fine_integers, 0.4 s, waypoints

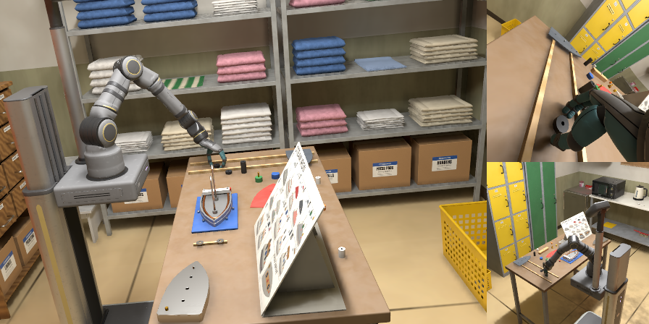R 444 204 14, 0 0 -100, 87 -50 0, 38, tips 13 13 104, 20 64 105, 6 64 106. Base. Camera 584 -1634 728, -2 93 -36, 100 -2 -9
44421,20432,1369,-27200,-15684,27,3840,1255,1288,10440,1995,6385,10536,588,6391,10579,0,0,0

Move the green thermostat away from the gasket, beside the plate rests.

44527,20389,4024,-27198,-15687,29,4095,1262,1171,10440,1996,6648,10536,488,6673,10479,3,4,3
